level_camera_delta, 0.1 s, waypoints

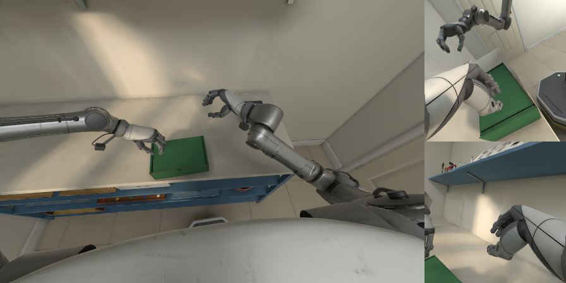R -13 421 438, -71 67 21, -34 -60 73, 29, tips 15 28 134, 25 73 135, 6 74 135, -11 74 131. L -237 548 314, 14 99 -8, -98 12 -17, 17, tips 16 -34 134, 25 -67 135, 7 -67 135, -11 -68 131. Base. Head -8 56. Camera 1478, 0 83 55, 100 0 0

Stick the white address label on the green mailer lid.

R557508552525526504501t500499500i500500500m500500500 L500500500501501499500t500500500i500499500m500499500r500500500 B500500500 E500499
